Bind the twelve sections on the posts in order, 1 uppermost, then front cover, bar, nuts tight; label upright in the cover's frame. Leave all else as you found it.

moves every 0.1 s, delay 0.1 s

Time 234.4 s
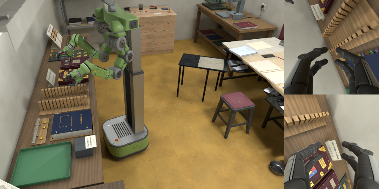C536 R317736689437575480423437510054t518465647i518535647m482535646r482465646e400744727 L364735603432567530561575473020t518518647i518482646m482482646r482518647e446734634

B537549577
L503499500500500500500 B538550580
B537550581
B537550581
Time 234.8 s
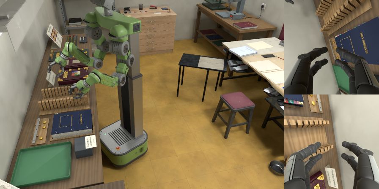C536 R318736641442575469422437495054t518465647i518535647m482535646r482465646e393744700 L381735567427567516565574486020t518518647i518482646m482482646r482518647e454734616

B537549578
B535545572
B532541566
B527536558
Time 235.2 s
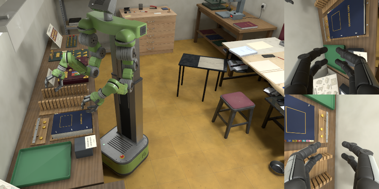C536 R332736589450575456425437478054t518465647i518535647m482535646r482465646e392744663 L410735530425567500567575501020t518518647i518482646m482482646r482518647e470734594

B523530549
B518523538
B514516526
B507508514
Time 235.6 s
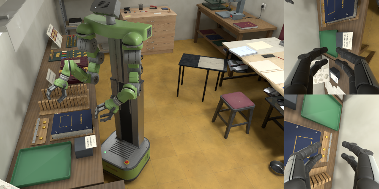C536 R348736556457575450430437467054t518465647i518535647m482535646r482465646e396744639 L434735510426567489566575511020t518518647i518482646m482482646r482518647e483734583

hold
hold
hold
hold
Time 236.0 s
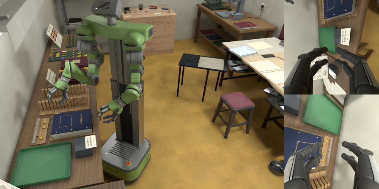C536 R350736552458575448430437465054t518465647i518535647m482535646r482465646e396744635 L437735508427567487566575512020t518518647i518482646m482482646r482518647e485734581

hold
hold
hold
hold
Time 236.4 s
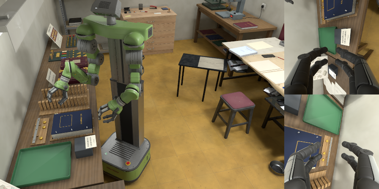C536 R350736552458575448430437465054t518465647i518535647m482535646r482465646e396744635 L437735508427567487566575512020t518518647i518482646m482482646r482518647e485734581

hold
R490508501503502497500t500503500i500497500m500498500r500503500
R479519498506504493500t500508500i500492500m500492500r500508500
R468528495508506490500t500512500i500488500m500488500r500512500
